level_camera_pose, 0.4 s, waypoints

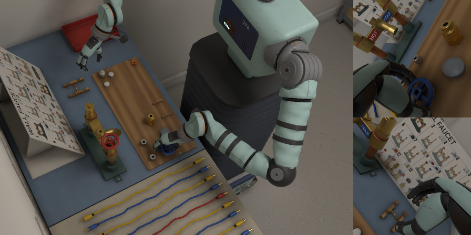R -180 1312 988, 0 100 -1, -76 -1 -65, 45, tips 12 10 104, 21 68 105, 5 68 105. L 101 1427 726, 0 100 -1, 99 0 14, 51, tips 13 -5 105, 20 -68 105, 5 -69 105. Base. Camera 1458, 8 86 51, 100 -9 0
R455828497500600499424499435045t500500500i500500500m500500500 L525857432500600499599500514051t500500500i500500500m500500500 B500500500

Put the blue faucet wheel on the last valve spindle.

Rt500499500 L499831437500600499600500509036t501485499i499511499m500503500
